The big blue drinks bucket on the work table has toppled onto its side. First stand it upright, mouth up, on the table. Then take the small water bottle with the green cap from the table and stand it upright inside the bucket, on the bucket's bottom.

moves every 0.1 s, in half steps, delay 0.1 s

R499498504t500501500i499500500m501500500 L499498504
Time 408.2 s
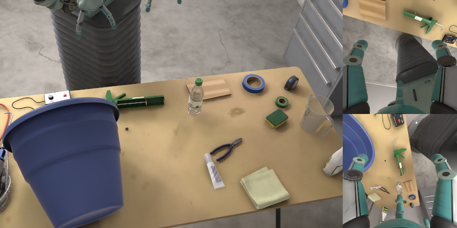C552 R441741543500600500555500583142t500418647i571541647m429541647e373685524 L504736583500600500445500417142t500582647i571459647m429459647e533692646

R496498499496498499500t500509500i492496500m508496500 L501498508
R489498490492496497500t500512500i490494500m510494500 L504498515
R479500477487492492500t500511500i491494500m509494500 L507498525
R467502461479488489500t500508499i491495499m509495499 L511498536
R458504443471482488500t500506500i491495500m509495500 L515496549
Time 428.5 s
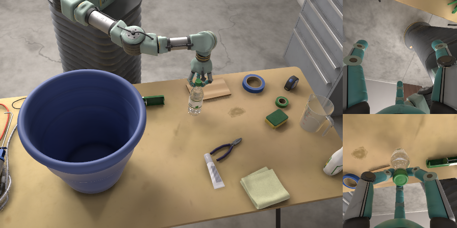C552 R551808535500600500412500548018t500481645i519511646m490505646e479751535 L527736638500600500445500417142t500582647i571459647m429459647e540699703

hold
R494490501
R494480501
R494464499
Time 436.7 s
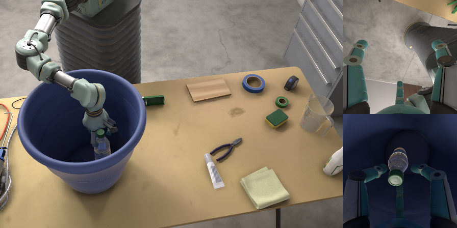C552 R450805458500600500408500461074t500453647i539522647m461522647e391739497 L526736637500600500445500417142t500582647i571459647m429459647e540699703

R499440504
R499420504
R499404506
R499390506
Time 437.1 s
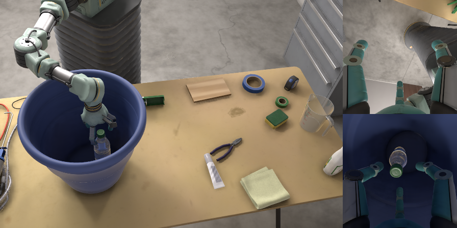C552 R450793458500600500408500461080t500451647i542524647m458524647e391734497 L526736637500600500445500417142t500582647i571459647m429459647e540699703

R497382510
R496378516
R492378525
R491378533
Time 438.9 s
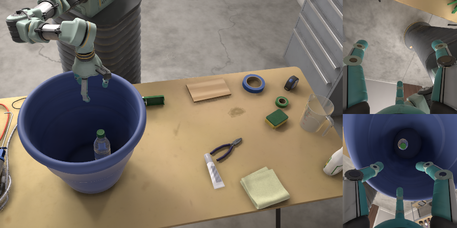C552 R448749468500600500408500461081t500451647i542524647m458524647e391713502 L526736637500600500445500417142t500582647i571459647m429459647e540699703

R499496504
hold
hold
hold
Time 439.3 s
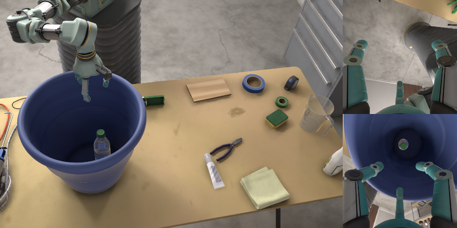C552 R448749468500600500408500461081t500451647i542524647m458524647e391713502 L526736637500600500445500417142t500582647i571459647m429459647e540699703

hold
hold
hold
hold
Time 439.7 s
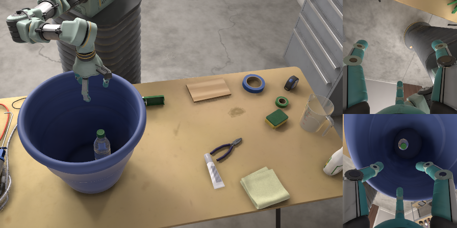C552 R448749468500600500408500461081t500451647i542524647m458524647e391713502 L526736637500600500445500417142t500582647i571459647m429459647e540699703

done
